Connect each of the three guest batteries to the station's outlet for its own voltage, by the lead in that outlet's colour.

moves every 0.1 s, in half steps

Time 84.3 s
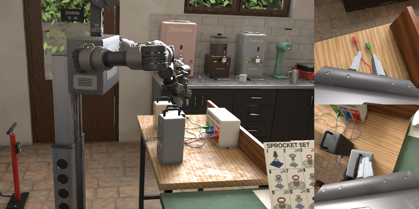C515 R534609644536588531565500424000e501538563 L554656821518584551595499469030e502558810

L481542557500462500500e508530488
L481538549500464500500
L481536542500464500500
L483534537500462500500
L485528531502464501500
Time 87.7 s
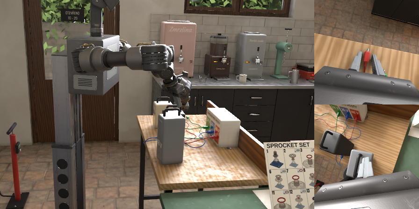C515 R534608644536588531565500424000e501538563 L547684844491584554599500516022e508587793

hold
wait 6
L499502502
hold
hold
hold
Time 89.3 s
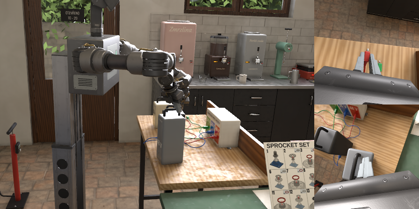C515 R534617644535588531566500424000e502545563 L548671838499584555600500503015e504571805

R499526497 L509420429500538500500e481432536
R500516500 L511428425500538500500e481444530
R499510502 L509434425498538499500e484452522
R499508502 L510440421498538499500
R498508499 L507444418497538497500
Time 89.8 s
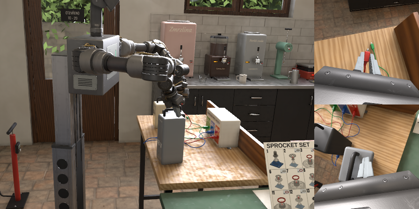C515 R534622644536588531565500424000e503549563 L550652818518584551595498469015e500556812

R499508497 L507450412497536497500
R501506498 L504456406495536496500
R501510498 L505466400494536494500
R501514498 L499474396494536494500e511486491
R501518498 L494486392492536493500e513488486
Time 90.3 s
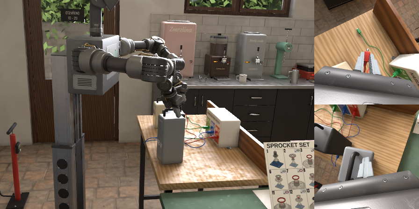C515 R534622644536588532565500424000e502550562 L550641793538584538579492439015e500550812

R501522498 L488496388490536492500
R501526498 L477508389488534492500
R501530498 L467516392486532491500
L458526399486530491500
R501532498 L450532405487530494500e509536486
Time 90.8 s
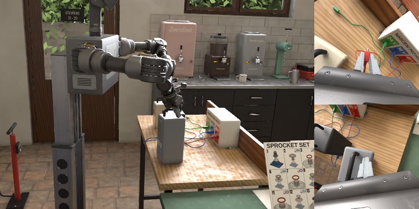C515 R534622644537587532565500424000e502550562 L542642764553583515556479420015e504554808

L439536412487528494500e508540490
L434536416487526494500e501552492
L430536419489524494500e498568493
L431534417489524496500e485578495
L432532415491522497500e473594497
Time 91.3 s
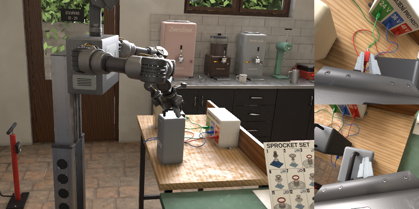C515 R534622644538587532565500424000e502550562 L523652742559581493534467412015e505570805

L435530412491518497500e465612490
L436528408492516497500e482606466
L441526406492514497500e505586441
L448522400492514499500e514572429
L451522397494512500500e511570424
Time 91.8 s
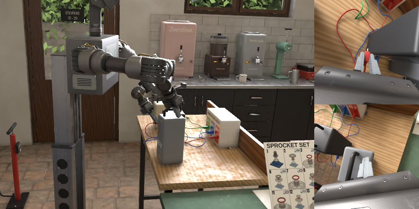C515 R534622644538587532565500424000e502550562 L506659718559578479520460411015e503594794

L457518397496510501500e506570420
L461516398496508501500
L462516394494506500500
L467516392494506500500
L474514392
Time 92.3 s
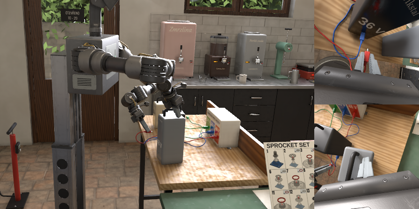C515 R534622644538587532565500424000e502550562 L494663691557577471514456411015e502612771

L478514391497502501500
L482514392
L487516390496500499500
L497518391496496499500
L508520391498492499500
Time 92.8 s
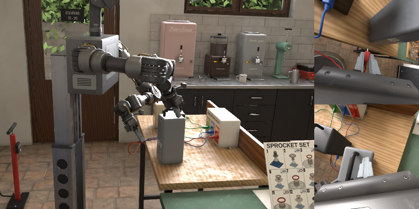C515 R534622644538587532565500424000e502550562 L489667662558576470514454412015e496624744

L522526400500488500500
L535528410501484498500
L543524435501484498500
L541520461501486498500
L529512484500492500500
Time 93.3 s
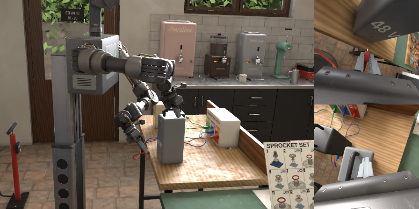C515 R534622644538587532565500424000e502550562 L496673641563575479525455414015e492624723

hold
hold
hold
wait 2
L506504500
L509504499
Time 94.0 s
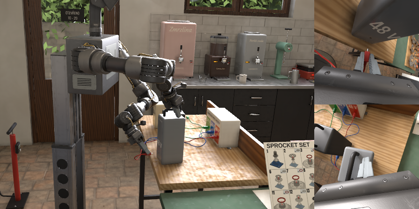C515 R534622644538587532565500424000e502550562 L497674641563575479526454415015e492624722

L509504499
hold
hold
hold
L516500501500498500500
L533500507
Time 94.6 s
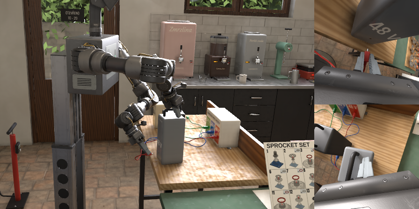C515 R534622644538587532565500424000e502550562 L499674641563575479526454415015e493623722

L541500510
L540500512
L533500509
L525500507
L523502506
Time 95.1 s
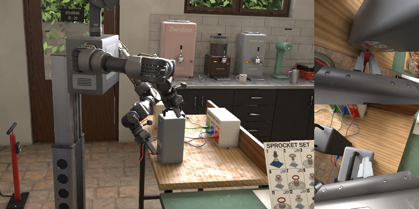C515 R534622644538587532565500424000e502550562 L506673643563575479526454415015e496622726

L525502507
L523502506
L523502506
L523502506503496497500
L521502505504496495500
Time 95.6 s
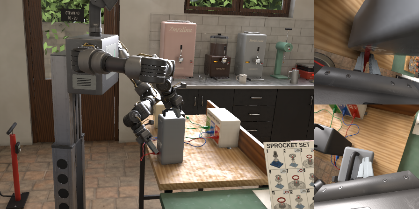C515 R534622644538587532565500424000e502551562 L508673644562575479526455415015e496622728

L525502507502496494500
hold
L527502507
hold
hold
L525502507
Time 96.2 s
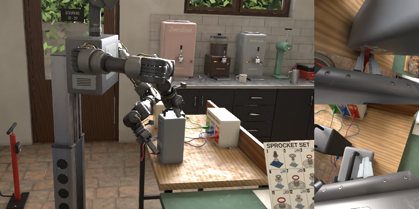C515 R534622644538587532565499424000e502551562 L508673644563575479526455415015e496622728

hold
hold
L506502500501498498500
L506502500501496496515
hold
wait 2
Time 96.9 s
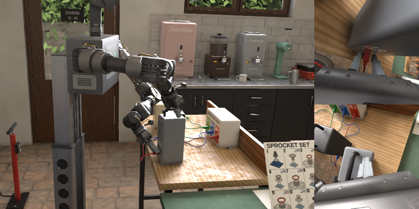C515 R534622644538587532565500424000e502550562 L508673644564574481527455415030e496621726

hold
hold
hold
R495494496499500502500 L490476511500504500500
R493456496500500500500 L473454524498510499500
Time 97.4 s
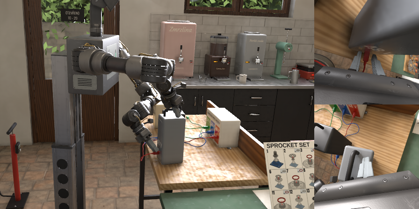C515 R534621643537587532565500424000e502550562 L507670645564574479525454415030e496622728

R496424499 L460456531494520498500
R493418502 L452468530491528497500
R498434506 L453480526490534499500
R508454507500500500500 L460488524491536501500
R511478504 L469488523493536502500
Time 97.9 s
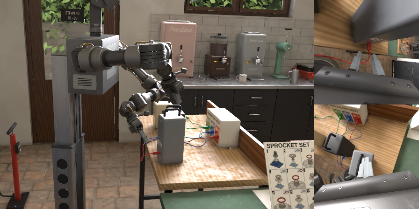C515 R534604644538587532565500424000e501537562 L495663653556570456500447415030e506613737

L476482528497536503500
L489466539503536503500
L502450545506534502500e566368504
L510454539506526502500e546396507
L520462528506516500500e523434501
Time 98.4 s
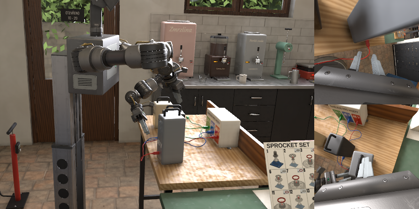C515 R534604644538587532565500424000e501536562 L494652662541572444477449417030e524583736

L525470521508508501500e514462496
L525468519508506501500e513454492
L529464520509506499500e518436496
L544448532512508496500e523400506
L559432539515510493500e521382526
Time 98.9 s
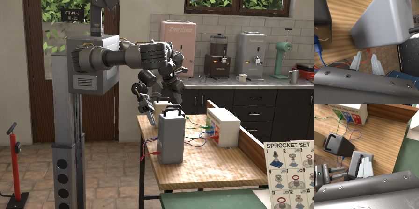C515 R534604644538587532565500424000e501536562 L504641668539576448470457415030e528567737

L566426542517512493500e512384553
L572428544518512491500e506400570
Re498494499 L574434544518510489500e496416575
L574436549519510487500
L572440556519510487500
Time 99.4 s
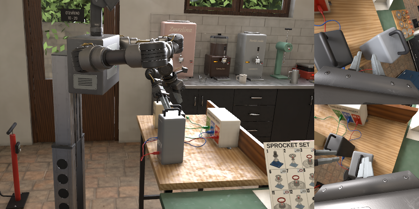C515 R534604644538587532565500424000e501535562 L523623680541580457458474413030e529541754

L569444564519506487500
L563444574520500490500
L555448580520494492500
L547448584521490494500
L540452581520488496500e469436536
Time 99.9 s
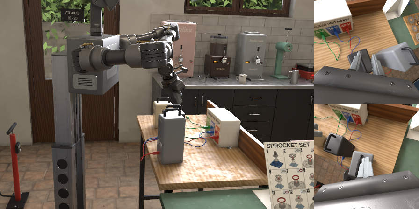C515 R534604644538587532565500424000e501536562 L538608701548583473459494409030e522525771

L528462567517488499500
L520474547513490500500
L511488523
L504498506
hold
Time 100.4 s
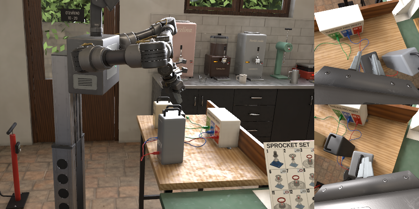C515 R534604644538587532565500424000e501536562 L542604709550585481464500407030e518518776

hold
L498500499
hold
L496498501
L494498500
hold
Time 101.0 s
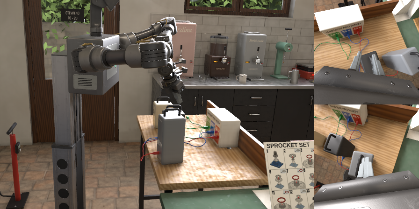C515 R534604644538587532565500424000e501536562 L541603709550585481464500407030e518517775

hold
hold
B500500504
B500500517
R499500502 L499500502 B500500535
R500500506 L500500506 B500500548
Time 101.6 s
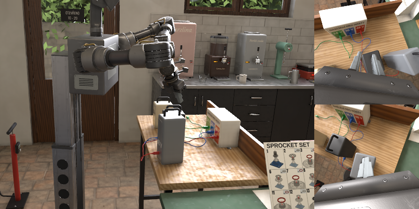C515 R536604650536587534569500427000e507536567 L539603715550585484469501405030e513517780

B500500550
B500500542
B500500524
B504500512
R500500487 L500498487 B514500517
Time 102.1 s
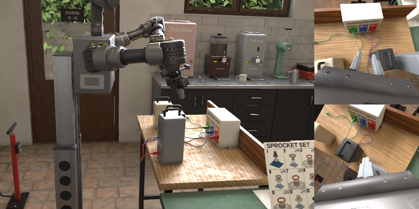C515 R539603667532587538577499437000e521536580 L534603733552585490481500402030e500517793

L503500492 B528501534
R511504506 B540502551
L513510517 B548502560
R511504518 B550503562
R500500506 B548503562
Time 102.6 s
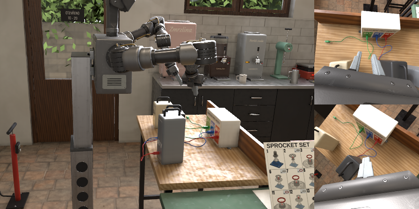C515 R562604695524587544588500452000e558536605 L544604758553585500500500400030e499517811

B542502554
B532501539
B518501524
hold
R494498494 L496496494
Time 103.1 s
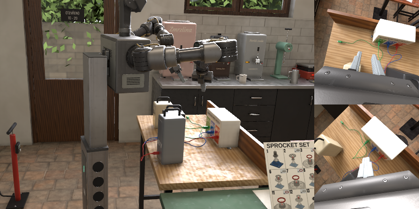C515 R572604716518587546593500464000e581535627 L547604776552585507513500401030e495518823

hold
R498498495
hold
hold
hold
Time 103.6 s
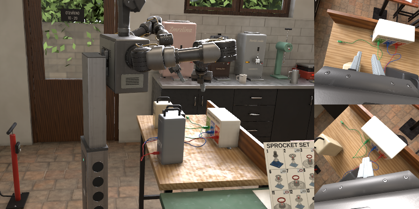C515 R572604714518587546593500464000e581536626 L547603775552585507512500401030e495517822

hold
hold
hold
L513530506496498492500
L526560515491498484500
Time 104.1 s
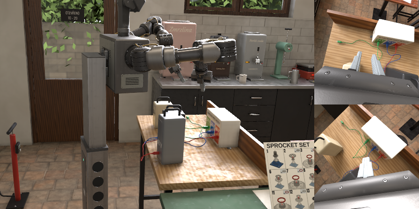C515 R571603714518587547593500464000e581536626 L547605775554584506513499401030e495520824

L536582525491494478500
L542588531493490472500
L547586535498484470500e480628533
L548580538502480469500e476620526
L545576541505476472500
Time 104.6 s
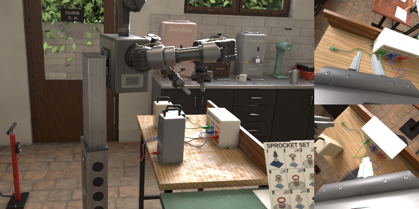C515 R571604715518587546593500464000e581535626 L559627783571569510522491403030e492551833

L540572545508470477500
L534562550506466481500
L527556550505464487500
L522546546503464492500
L517540542501464496500
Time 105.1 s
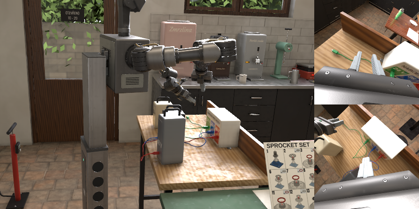C515 R572604715518587546593500464000e581536626 L568643795573558535549491413030e492572830

L510536539498462499500
L506532538496462501500
L501530540495462502500
L500526538494464504500
L498526537494464506500
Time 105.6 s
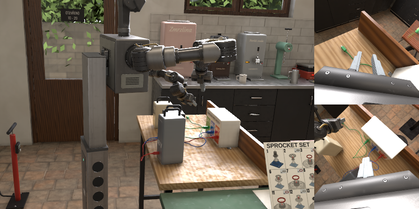C515 R571604715518587546593500464000e581536626 L570652805557562554575489434030e489595821

L497524533492464506500
L496524530492464506500
L494522530492464506500e504552453
L492522529490466505500e502542456
L490522528490466505500
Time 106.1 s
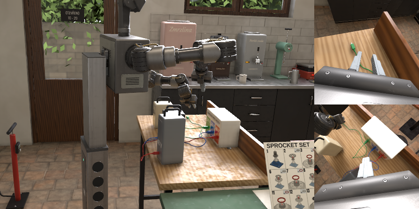C515 R572604714518587546593500464000e581536626 L569658814534570563592489463030e490609808

L493522527490466505500
L492522525487466506500
L492522523487466508500
L491522520487466508500
L491522520487468508500
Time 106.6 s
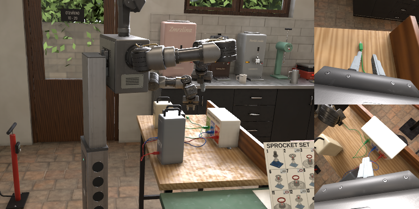C515 R572604714518587546593500464000e581536626 L566664821509578561600493495030e496611800

L492522518487470508500
L492520516489474507500
L493516508492480506500
L496508505494488504500
hold
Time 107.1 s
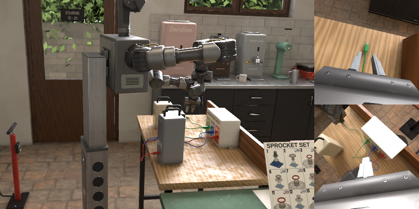C515 R572604715518587546593500464000e581536626 L564669824491584554599500516030e502606797

hold
hold
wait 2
L502500501
L501500503
hold
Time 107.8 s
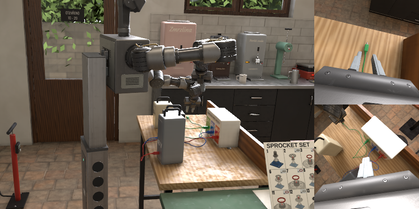C515 R572604714518587546593500464000e581536626 L565669824491584554599500516030e502606797

hold
hold
L497524514
L494548530500498500500
L493558540
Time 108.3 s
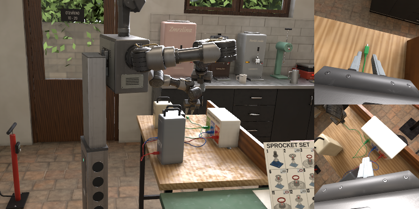C515 R571604714518587546593500464000e581536626 L564675828490584554599501517030e502605798

L493556538
L495544528
L496530518
L499514508501500498500
hold
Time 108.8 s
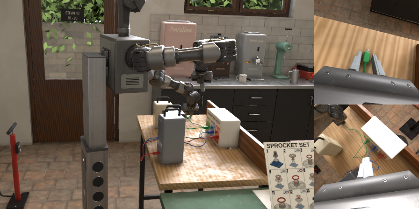C515 R572604714518587546593500464000e581536626 L563684834490584554599500517030e503604798

hold
hold
hold
L500500500500500500470
hold
hold
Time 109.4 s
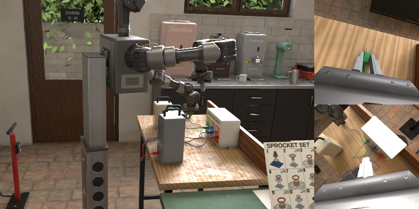C515 R572604714518587546593500464000e581536626 L563684834491584554599500517016e503604798

hold
hold
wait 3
R479506525500490500500 L492476499499504497500
R457510553502482501500 L485452499499512496500
R441512575503478499500 L472446507500522494500
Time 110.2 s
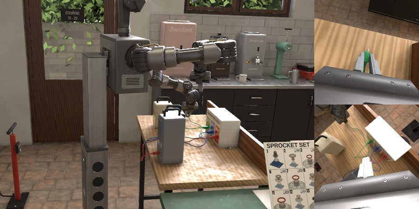C515 R567605719515586548595500470000e581537632 L562679833495584554599498513015e498606803

R433514585501478498500 L462452512501530490500
R430516586500478500500 L453460514500536487500
R433516585500480500500e487508599 L452468511500536487500
R434518583500482500500e482506597 L449476506499536489500
R434520583500482500500 L446480503498536489500
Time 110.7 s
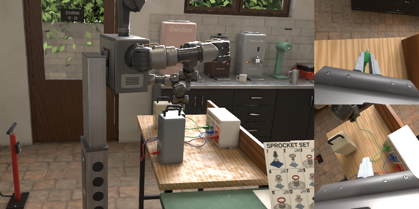C515 R550609742506586550599500489000e579540657 L551669836520583552598487482015e474611818

R434522583502482501500 L436482501496538488500
R434524583502482501500 L426482500494538487500
R432528580500482500500 L413484489494538487500
R433532579502482501500 L401484479492538487500
R436538575503484499500 L398486465491536489500
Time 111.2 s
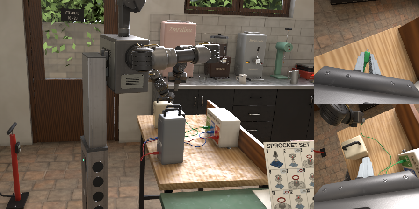C515 R532616765497586550600500506000e570547681 L530665834544581538585476453015e439602835

R440546570503484499500 L400486453491538490500
R453550558502486501500 L404488442491538490500
R469554540502488501500 L408490435491538490500
R485552520 L413492426492538491500
R496550505 L417494421492538491500
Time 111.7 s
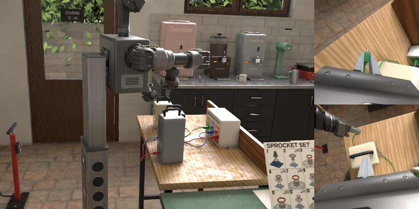C515 R521630779491586550599500517000e562557694 L505662819559579513562465430015e410582841

R501546496 L421500416492538493500
R503542497 L423506410494538494500
R501534498 L431516405495538496500
R500526500 L443524400495536496500
R500518500 L463536397496532499500
